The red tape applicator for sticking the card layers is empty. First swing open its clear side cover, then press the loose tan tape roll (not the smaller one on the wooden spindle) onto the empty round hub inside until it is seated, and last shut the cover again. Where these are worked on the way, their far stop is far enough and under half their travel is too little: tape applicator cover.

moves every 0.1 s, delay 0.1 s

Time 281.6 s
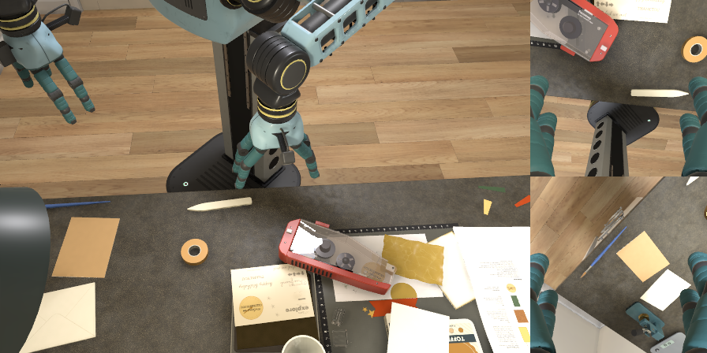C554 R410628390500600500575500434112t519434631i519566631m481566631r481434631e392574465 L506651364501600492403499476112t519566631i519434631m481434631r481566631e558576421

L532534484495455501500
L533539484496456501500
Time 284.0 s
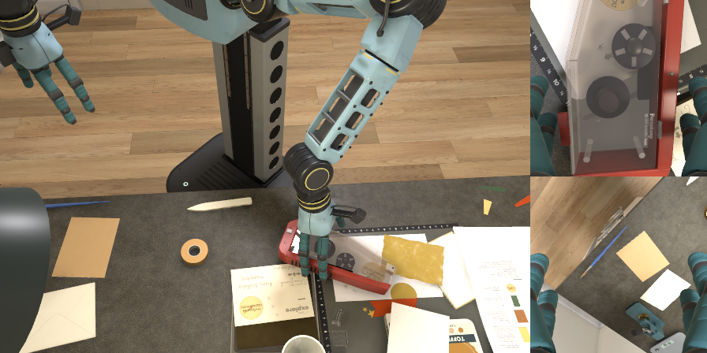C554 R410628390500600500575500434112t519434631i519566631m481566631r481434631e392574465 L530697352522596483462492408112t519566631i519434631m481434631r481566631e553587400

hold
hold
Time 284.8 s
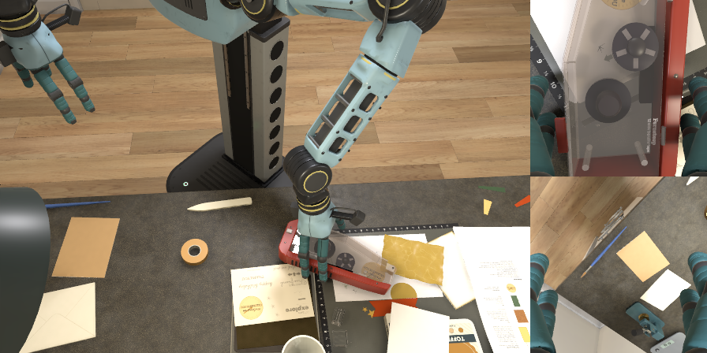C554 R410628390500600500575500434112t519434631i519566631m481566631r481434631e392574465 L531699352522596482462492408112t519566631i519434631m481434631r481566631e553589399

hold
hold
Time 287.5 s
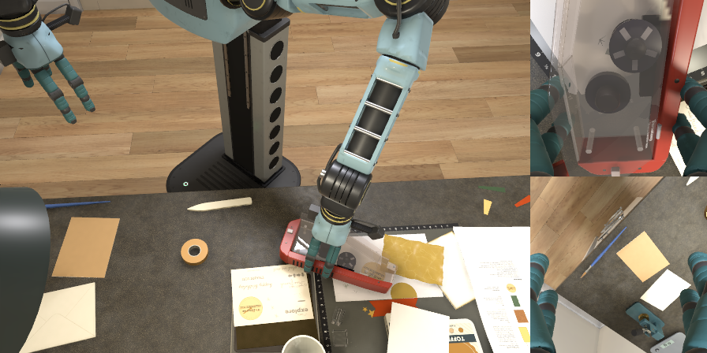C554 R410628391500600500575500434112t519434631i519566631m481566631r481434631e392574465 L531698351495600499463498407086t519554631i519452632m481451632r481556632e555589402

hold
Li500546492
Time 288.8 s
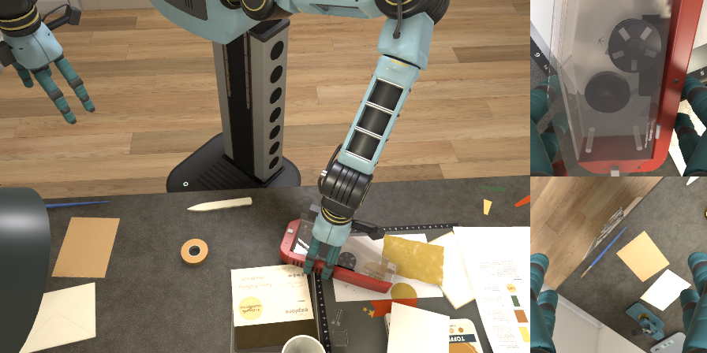C554 R410628390500600500575500434112t519434631i519566631m481566631r481434631e392574465 L531698351495600499463497407095t519558630i519447632m481446632r481560632e556589402

Lt500503500m500493499r500504499
Lt500500501i500497500m500497500r500498500
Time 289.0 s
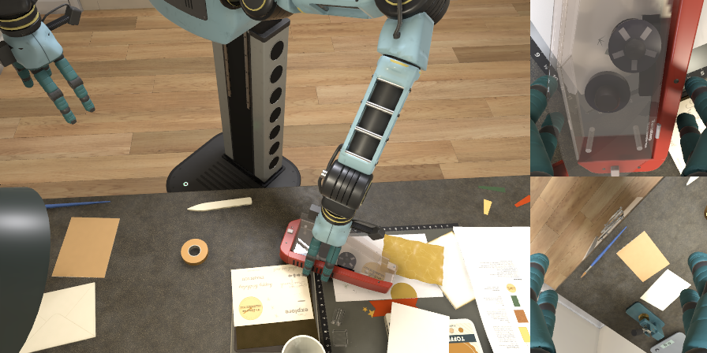C554 R410628391500600500575500434112t519434631i519566631m481566631r481434631e392574465 L531698351495600499463497407107t519563630i519440631m481439631r481564632e556589402

Li500499500r500497500
hold
Lm500501500
hold
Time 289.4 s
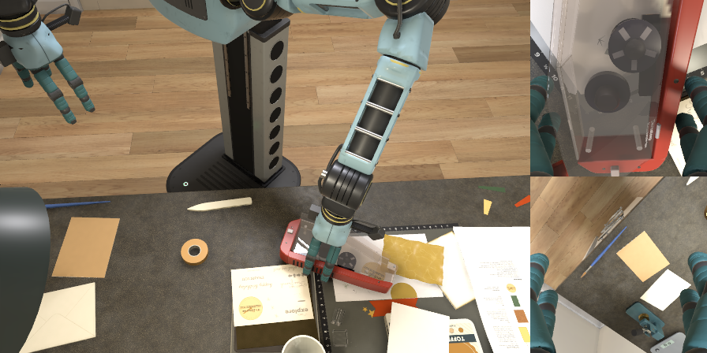C554 R410628391500600500575500434112t519434631i519566631m481566631r481434631e392574465 L531698351495600499463497407109t519563631i519438631m481437631r481562632e556589402

hold
L499497503494499503500
L497493506487499506500
L495489508480498507500
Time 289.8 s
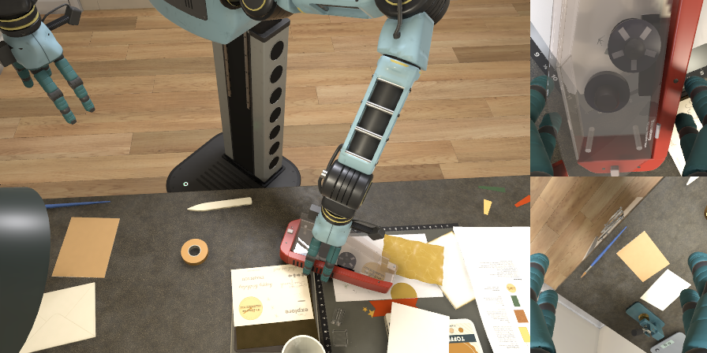C554 R410628390500600500575500434112t519434631i519566631m481566631r481434631e392574465 L531698351494600498463496407108t519563631i519438631m481438631r481561632e556589403

L495486510476498507500
L495486510476498507500e494472516
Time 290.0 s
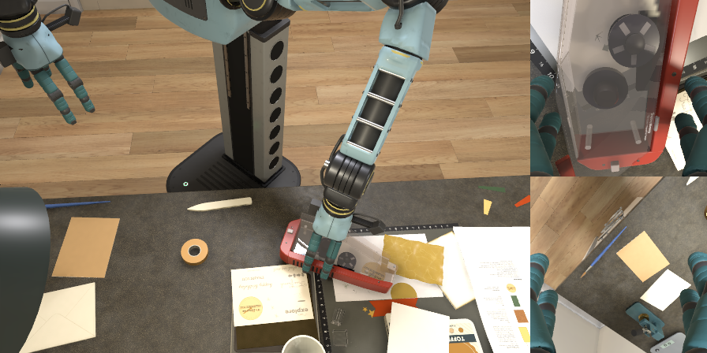C554 R410629390500600500575500434112t519434631i519566631m481566631r481434631e392574465 L530696352491599488464485408108t519563631i519438631m481438631r481562632e556585406

L494486511479499508500e509489528
L494487510480499508500e528512544
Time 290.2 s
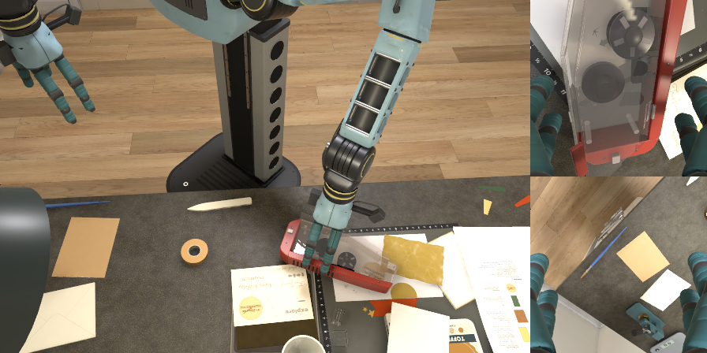C554 R410628391500600500575500434112t519434631i519566631m481566631r481434631e392574465 L530694353488596474466471410108t519563631i519438631m481438631r481562632e554579408

L495488508479499508500
L497489505478499507500
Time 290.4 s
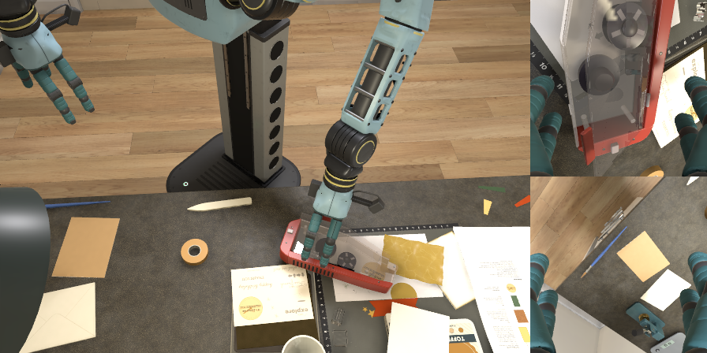C554 R410629390500600501575500434112t519434631i519566631m481566631r481434631e392574465 L529692354484592464468460414108t519563631i519438631m481438631r481562632e558579415

L498489504480499506500
L498488503483499505500
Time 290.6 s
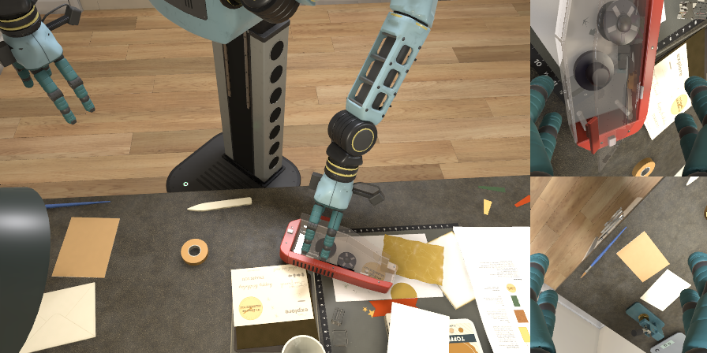C554 R410628391500600500575500434112t519434631i519566631m481566631r481434631e392574465 L529690355480586452471449419108t519563631i519438631m481438631r481562632e565585425

L498485502487499505500
L499481500490500504500
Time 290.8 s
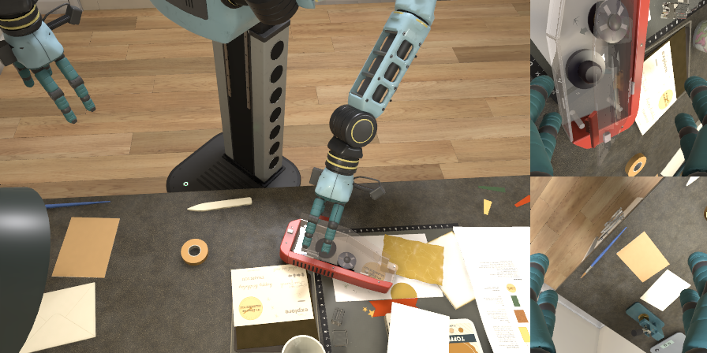C554 R410628391500600500575500434112t519434631i519566631m481566631r481434631e392574465 L528688355478580444473440425108t519563631i519438631m481438631r481562632e569592435

L498478497493500503500
L498475493
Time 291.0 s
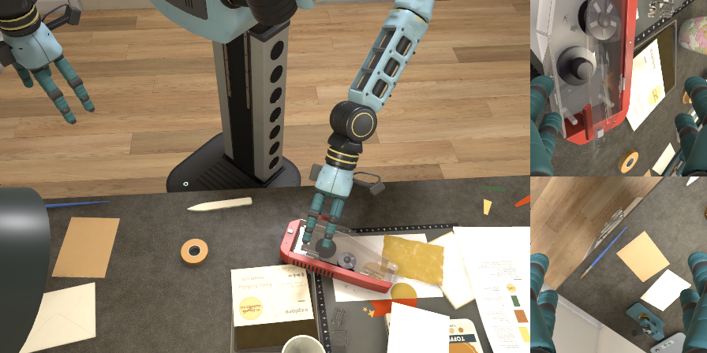C554 R410629391500600500575500434112t519434631i519566631m481566631r481434631e392574465 L528685355476575439475434429108t519563631i519438631m481438631r481562632e570595440

L497473488499500500500
L494472483501500499500
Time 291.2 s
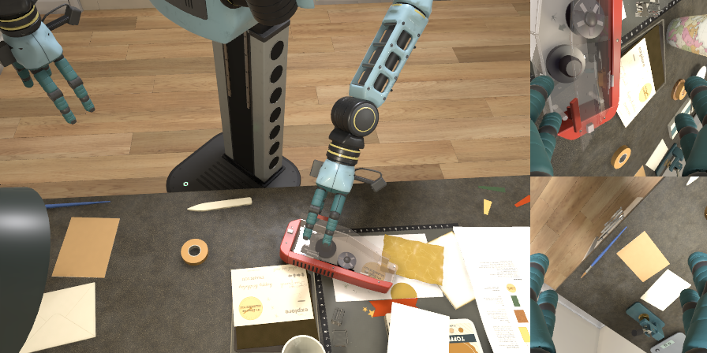C554 R410628391500600500575500434112t519434631i519566631m481566631r481434631e392574465 L528681354475573436476432431108t519563631i519438631m481438631r481562632e569593442

L491473476503500499500
L489475471504500498500e477459458
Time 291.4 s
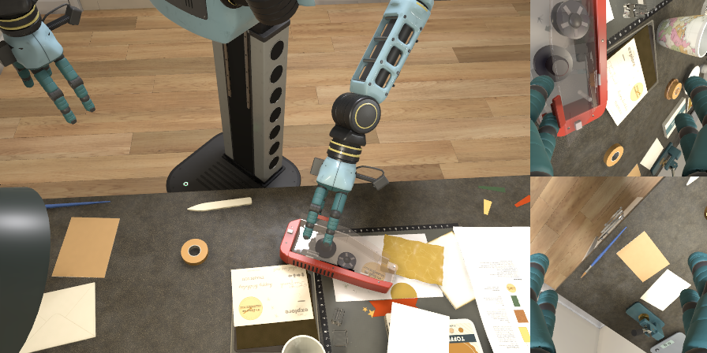C554 R410628391500600500575500434112t519434631i519566631m481566631r481434631e392574465 L527678352476573437476432431108t519563631i519438631m481438631r481562632e568588439

L488479467505500498500e470459450
L486484465505500498500
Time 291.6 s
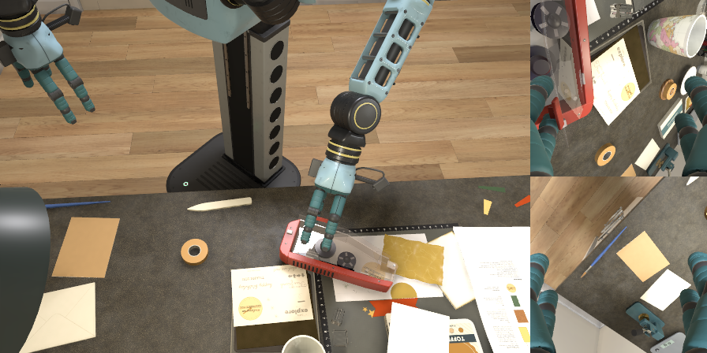C554 R410628391500600500575500434112t519434631i519566631m481566631r481434631e392574465 L526673347476575439475434429108t519563631i519438631m481438631r481562632e565582433

L485491465504500499500
L486496468
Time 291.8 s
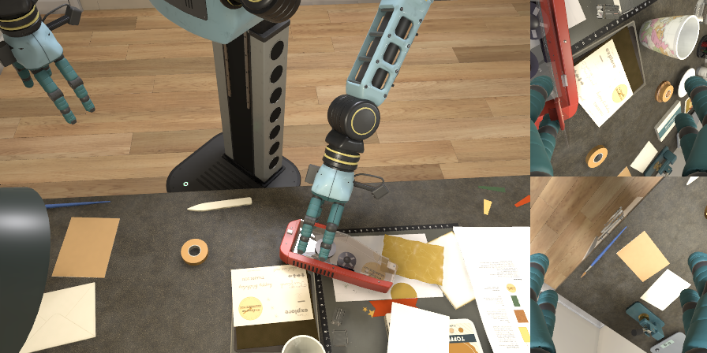C554 R410628390500600500575500434112t519434631i519566631m481566631r481434631e392574465 L524670341478578441474437427108t519563631i519438631m481438631r481562632e559575425

L489500474
L493501481500500500500
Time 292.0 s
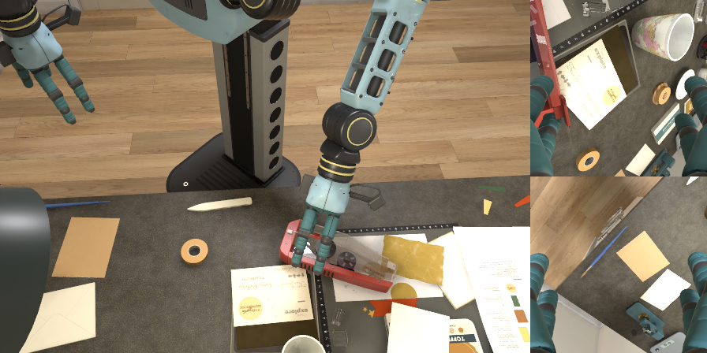C554 R410629390500600500575500434112t519434631i519566631m481566631r481434631e392574465 L521669335478579443474439425108t519563631i519438631m481438631r481562632e554571417

L496502488
L498501493
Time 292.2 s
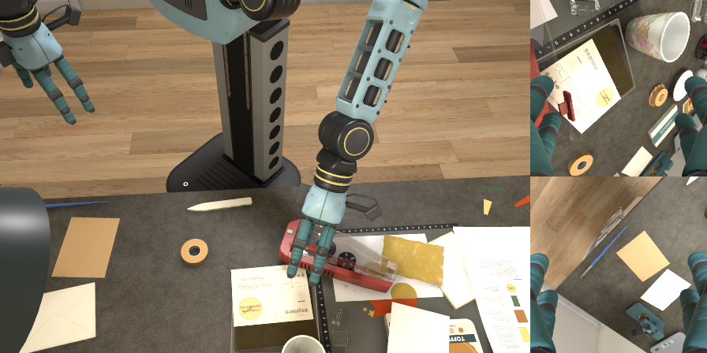C554 R410629390500600500575500434112t519434631i519566631m481566631r481434631e392574465 L519670332478579443474439425108t519563631i519438631m481438631r481562632e552572413

hold
hold
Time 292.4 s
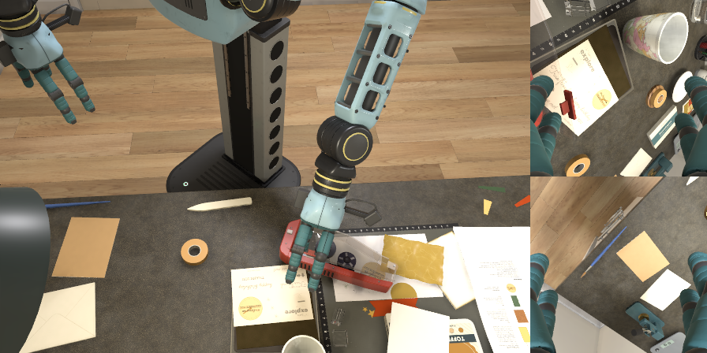C554 R410628390500600500575500434112t519434631i519566631m481566631r481434631e392574465 L519670330478579444474439425108t519563631i519438631m481438631r481562632e551572411

hold
L501493504499502498500t500497500i500504500m500503500r500498500
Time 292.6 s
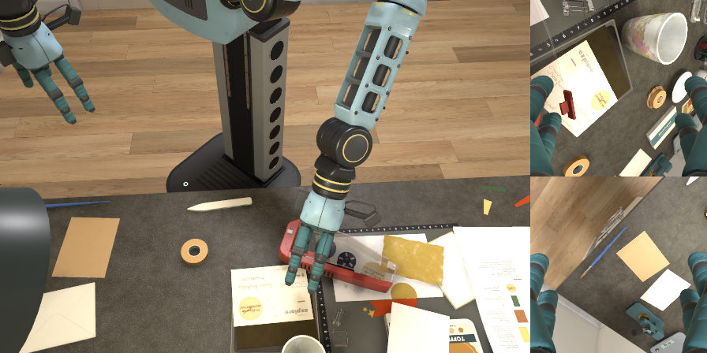C554 R410628391500600500575500434112t519434631i519566631m481566631r481434631e392574465 L519670329478579443474439425109t519563631i519438631m481438631r481562632e551572411

L501486508498505496500t500496500i500505500m500505500r500496500
L496478514497512491500t500496500i500505500
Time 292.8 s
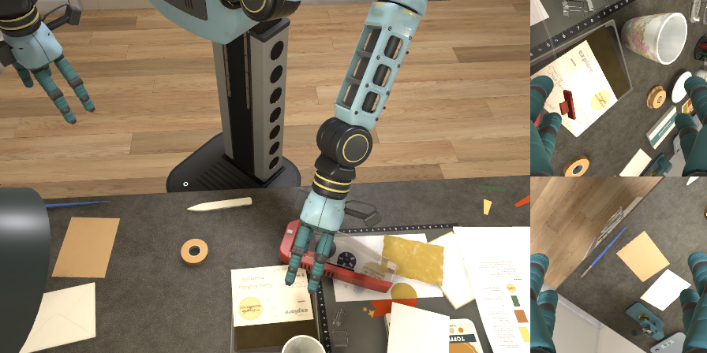C554 R410628391500600500575500434112t519434631i519566631m481566631r481434631e392574465 L519670330478579443473439425107t519562631i519439631m481439631r481561632e551572411

L487476518495519486500t500496500i500505500m500504500r500497500
L472486519494526480500t500496500i500504500m500504500r500497500e493489508
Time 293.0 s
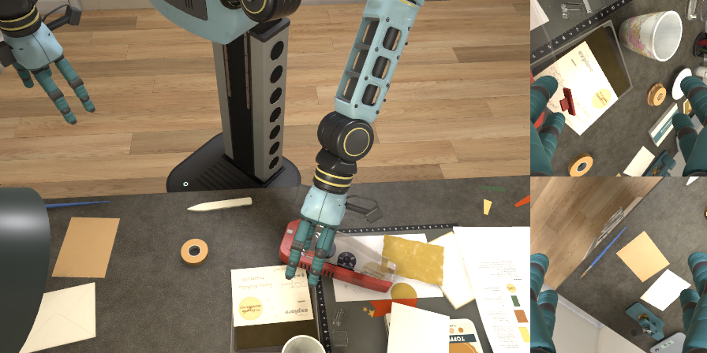C554 R410628390500600500575500434112t519434631i519566631m481566631r481434631e392574465 L519667331478579443468439428100t519559631i519442631m481442631r481558632e548567413

L459498517493530476500t500496500i500503500r500497500
L451507514492533474500r500497500
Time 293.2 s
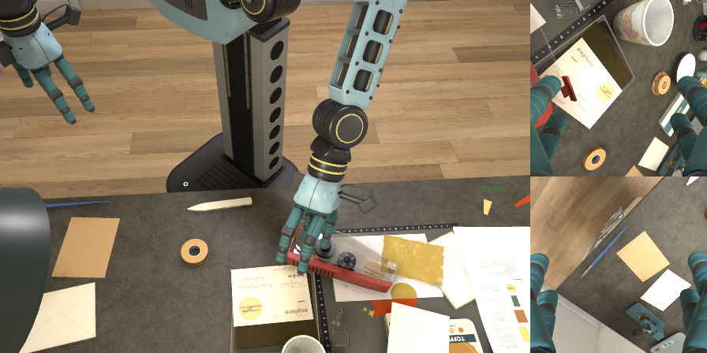C554 R410628391500600500575500434112t519434631i519566631m481566631r481434631e392574465 L517664333479580443457440432096t519557632i519444631m481444631r481557632e545564415

L447511513491534474500t500495500i500510501m500508501r500492501
L444514513491535474500t500499500i500501500m500501500r500499500e499521468
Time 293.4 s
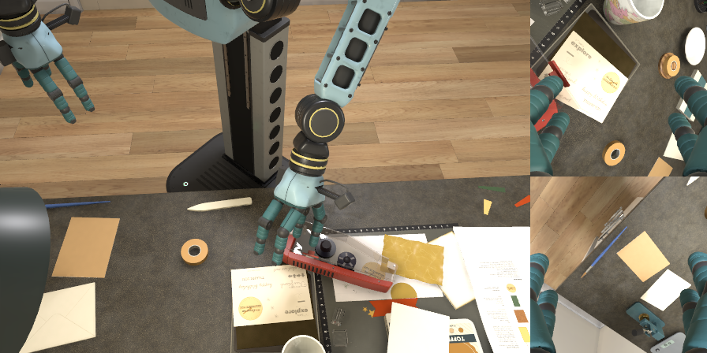C554 R410628391500600500575500434112t519434631i519566631m481566631r481434631e392575465 L510664336480580444438445444092t519554632i519446631m481446631r481555632e548566414

L441518515491534474500t500494501i500509501m500509501r500492501e492524460
L440525517491533475500t500502500i500496500m500497500r500502499e488533452
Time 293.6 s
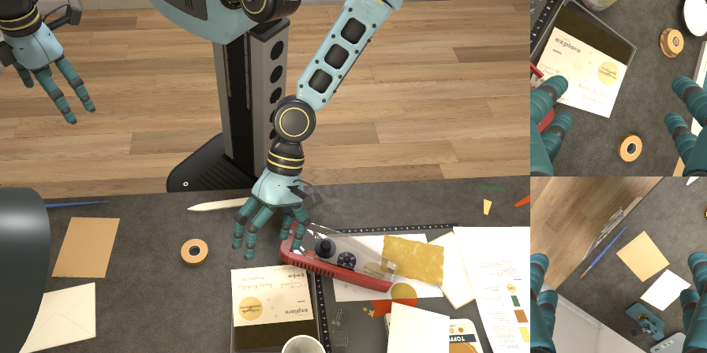C554 R410628390500600500575500434112t519434631i519566631m481566631r481434631e392575465 L499667338482581444417456464085t519552632i519451632m481449632r481551632e548570410

L439532519492531476500m500497499
L443536520493527480500i500495499
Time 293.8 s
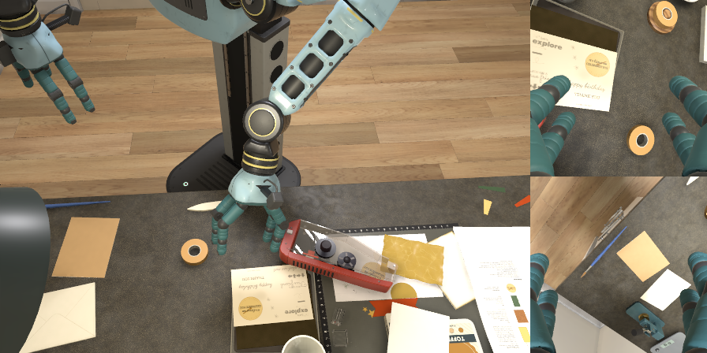C554 R410628391500600500575500434112t519434631i519566631m481566631r481434631e392574465 L489671341483581443406469483082t519550632i519452632m481451632r481549632e546574402

L446537520494524483500
L458533517495518487500e498579470
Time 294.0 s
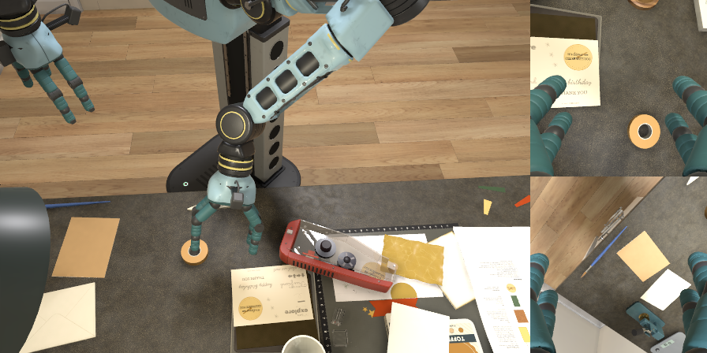C554 R410628391500600500575500434112t519434631i519566631m481566631r481434631e392574465 L479676344484580443402481501089t519553632i519448632m481448631r481552631e544583393

L471527512496513490500
L478522510497509492500
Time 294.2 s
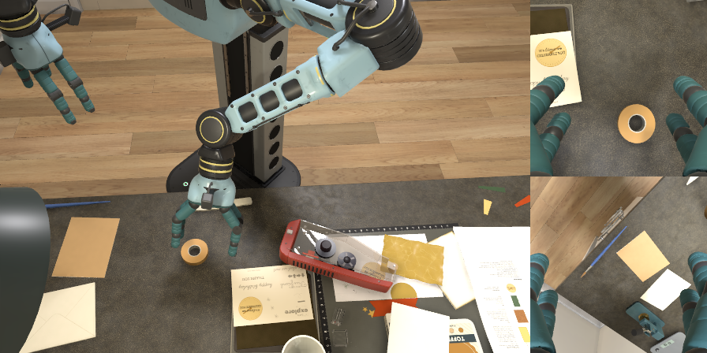C554 R410629390500600500575500434112t519434631i519566631m481566631r481434631e392574465 L471682347484580442401490513090t519553632i519447631m481447631r481553631e544598387

L479518509498508494500
L480515509499507496500
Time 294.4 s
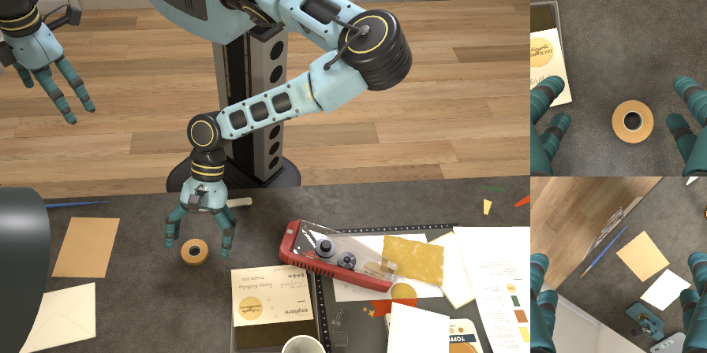C554 R410628390500600500575500434112t519434631i519566631m481566631r481434631e392574465 L468686348486580441402496518090t519553632i519447631m481447631r481553631e540601384

L486511507500505498500
L493506505500503499500
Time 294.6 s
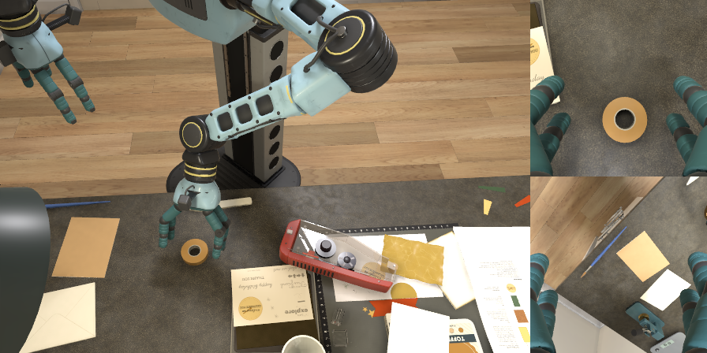C554 R410628391500600500575500434112t519434631i519566631m481566631r481434631e392574465 L465688349486580441402499522090t519553632i519447631m481447631r481553631e533599380

hold
hold
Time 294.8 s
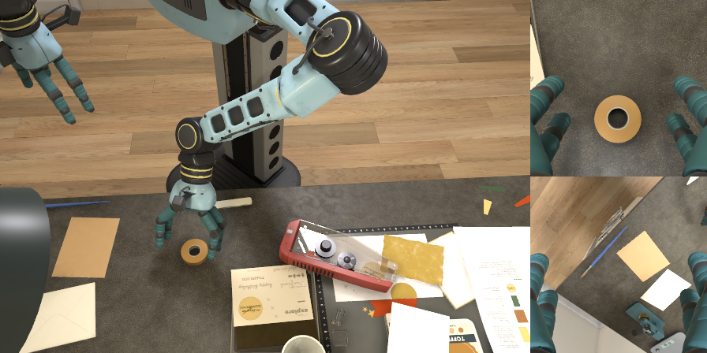C554 R410629390500600500575500434112t519434631i519566631m481566631r481434631e392574465 L463690350485580442403500525090t519553632i519447631m481447631r481553631e530598379

hold
L500499501
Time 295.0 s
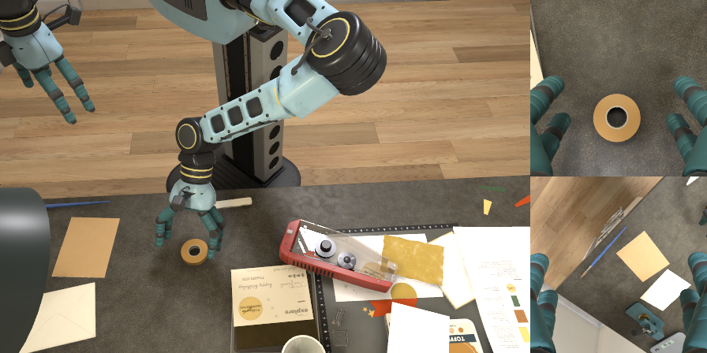C554 R410628390500600500575500434112t519434631i519566631m481566631r481434631e392574465 L462691350485580442403500525090t519553632i519447631m481447631r481553631e530598378

L500501501t500493500i500509500m500509500r500492500
L501508500t500489500i500512500m500512500r500489500
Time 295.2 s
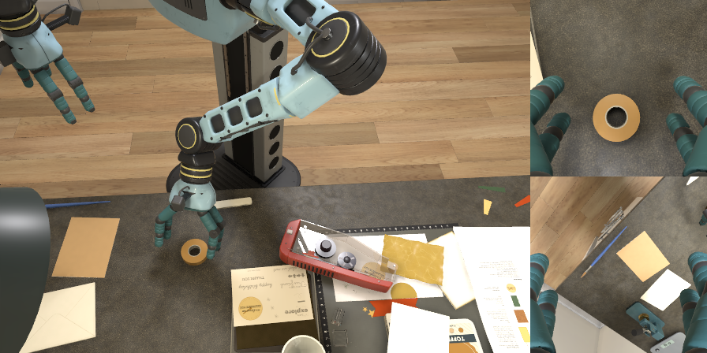C554 R410628391500600500575500434112t519434631i519566631m481566631r481434631e392574465 L462691350485580442403500525090t519553632i519447631m481447631r481553631e530598378

L501516500t500490500i500512500m500512500r500489500e487501494
L501523500t500490500i500512500m500512500r500489500e481502492
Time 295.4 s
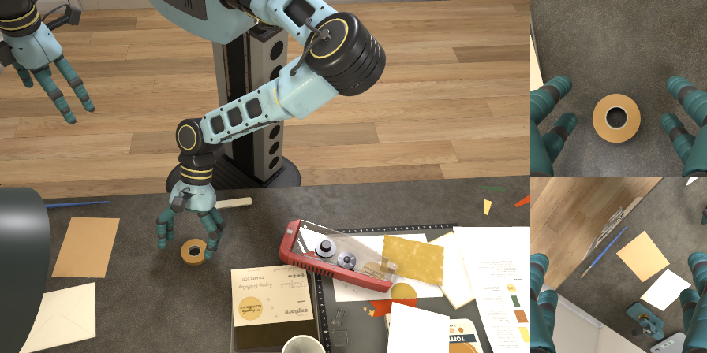C554 R410628391500600500575500434112t519434631i519566631m481566631r481434631e392574465 L462692350485580442403500525074t519545632i519455631m481455631r481546631e529598378

L500524501t500489500i500512500m500512500r500489500e478501491
L500519501t500489500i500512500m500512500r500488500e481502493
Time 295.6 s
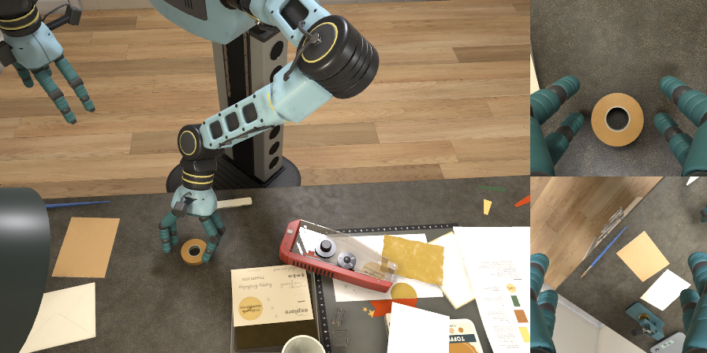C554 R410628391500600500575500434112t519434631i519566631m481566631r481434631e392574465 L463695350485580442403500525065t519541632i519460631m481460631r481541631e526599377

L500512502t500489500i500511500m500512500r500488500e485499495
L500506501t500498499i500503499m500503499r500497499
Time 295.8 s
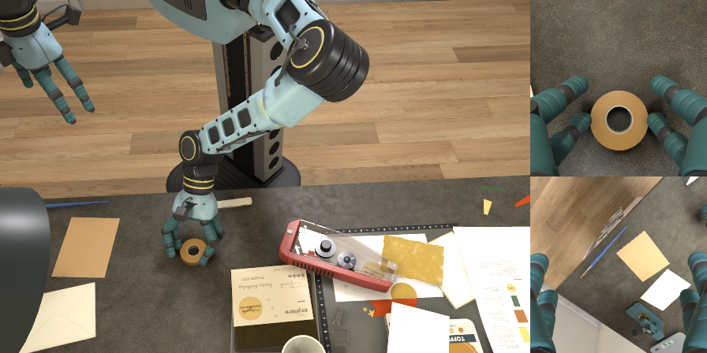C554 R410628390500600500575500434112t519434631i519566631m481566631r481434631e392574465 L462699350485580442403500525048t519532632i519469631m481468631r481534631e523599376

Lt500494498i500510497m500513497r500488497
Lt500487496i500521493m500525493r500475493
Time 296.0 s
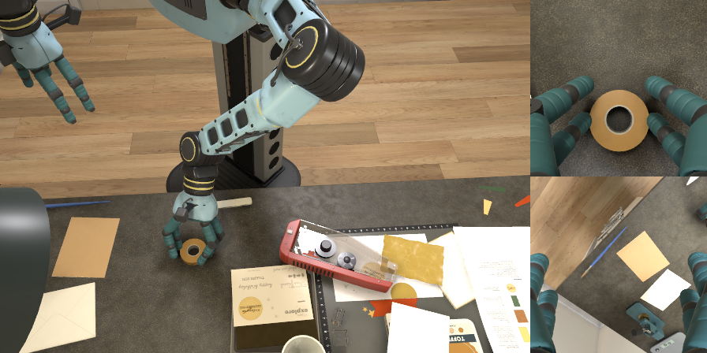C554 R410628391500600500575500434112t519434631i519566631m481566631r481434631e392574465 L462700350485580441403500525042t519530631i519472631m481468631r481534631e521599375

Lt500479493i500531487m500536486r500463487
Lt500485495i500524490
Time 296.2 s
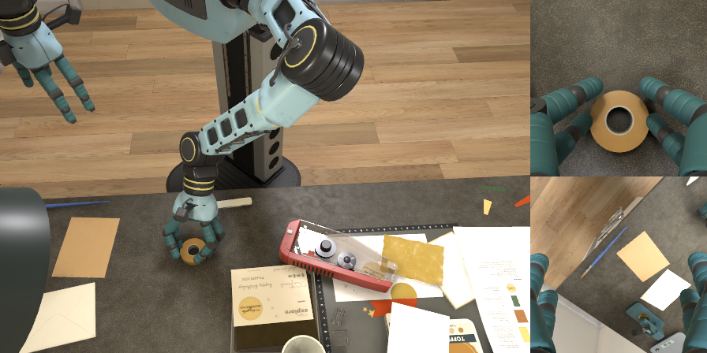C554 R410628391500600500575500434112t519434631i519566631m481566631r481434631e392574465 L462700350485580442403500525020t519521629i519484627m481469631r481533631e521599375

Lt500494498i500510496m500534488r500466489
Lt500513506i500477510m500506501r500491501
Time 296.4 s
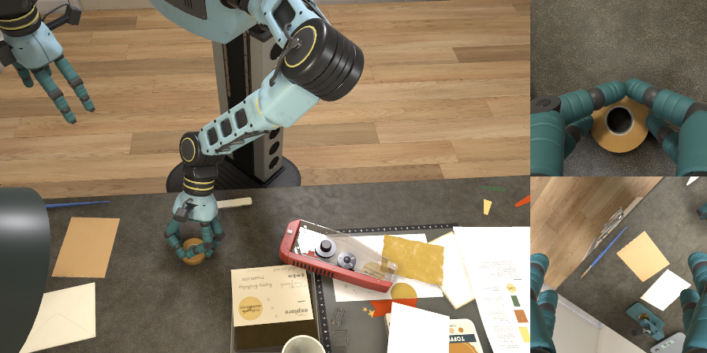C554 R410628391500600500575500434112t519434631i519566631m481566631r481434631e392574465 L462700350485580442403500525000t519511625i519499621m481470630r481533631e521599375

Lm500507501r500490501
Lm500509501r500488500
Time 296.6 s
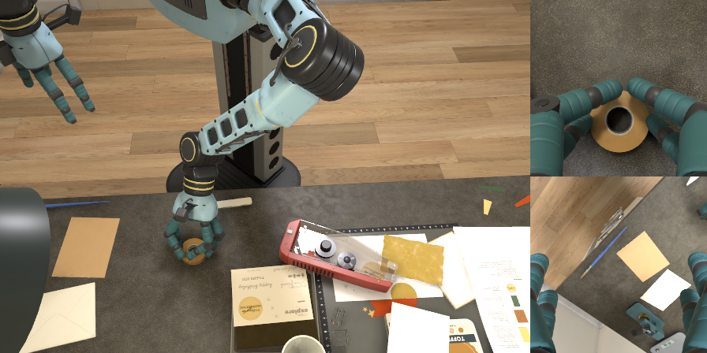C554 R410628391500600500575500434112t519434631i519566631m481566631r481434631e392574465 L462700350485580442403500525013t519518629i519489627m481468631r481533631e521599375

Lm500512499r500487499
L501502500500500500500m500513499r500486499
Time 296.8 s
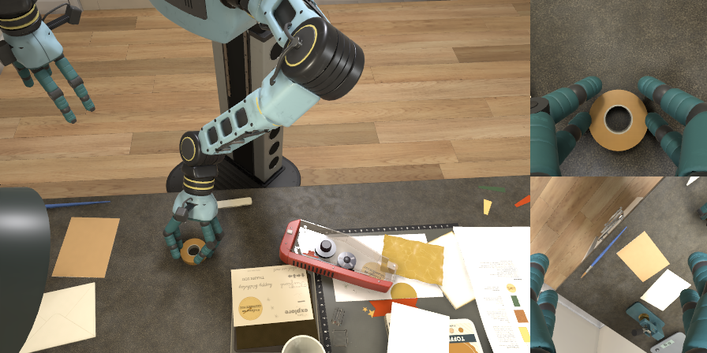C554 R410628391500600500575500434112t519434631i519566631m481566631r481434631e392574465 L462700350485580442403500525031t519524631i519477631m481468632r481532632e521599375

Lm500515498r500484498
Lm500516498r500483498
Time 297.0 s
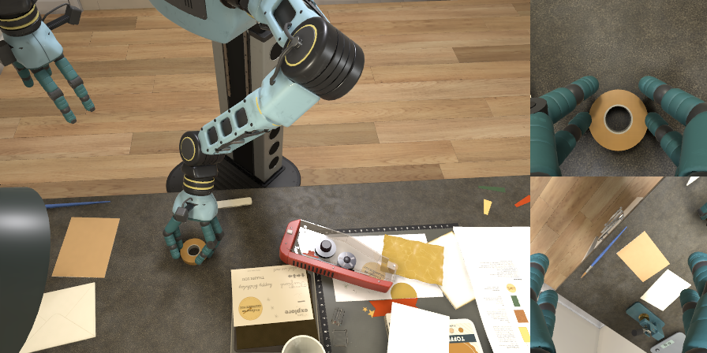C554 R410628391500600500575500434112t519434631i519566631m481566631r481434631e392574465 L462700350485580442403500525033t519524631i519476631m481468632r481532632e521598375

Lm500517497r500481497
L501498500m500519497r500480496
L501492500m500520496r500479496
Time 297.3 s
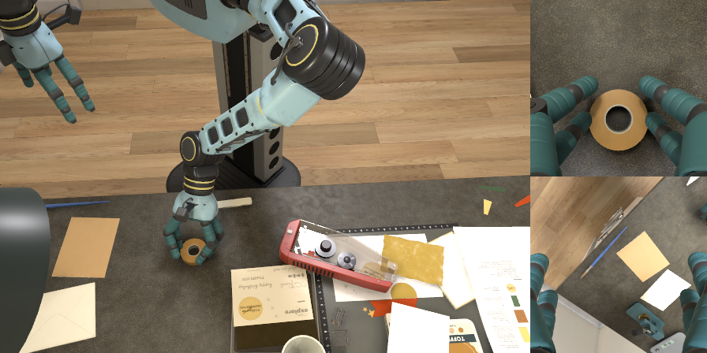C554 R410628391500600500575500434112t519434631i519566631m481566631r481434631e392574465 L463700350485580442403500525033t519524631i519475631m481468632r481532632e521598375

L507481501500501500500m500521496r500477495
L516470503499502500500m500522495r500476494
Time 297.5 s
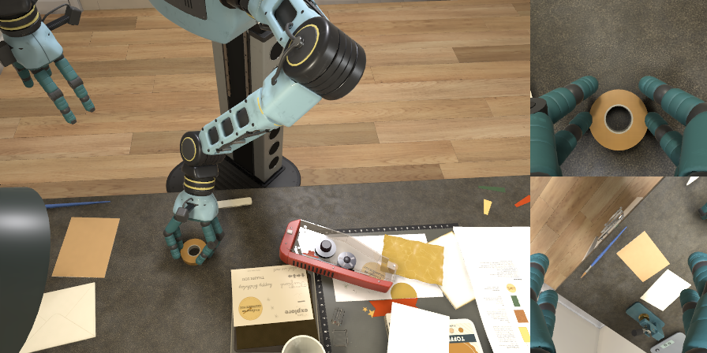C554 R410629390500600500575500434112t519434631i519566631m481566631r481434631e392574465 L463699350485580442403500525033t519524631i519475631m481468632r481532633e522598376

L531469506499504500500m500524494r500475494e552488526
L543477509499506500500m500525494r500474493e550481531
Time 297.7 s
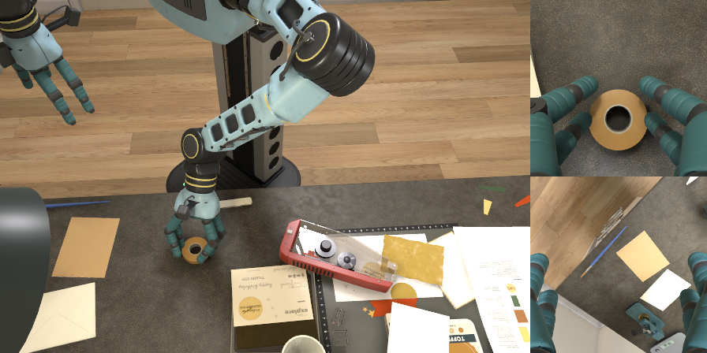C554 R410629390500600501575500434112t519434631i519566631m481566631r481434631e392574465 L465695350484580442404500526033t519524631i519475631m481468633r481532633e527596378

L547486510500507500500m500526493r500473492
L547491509500507500500m500528492r500472492e523465529
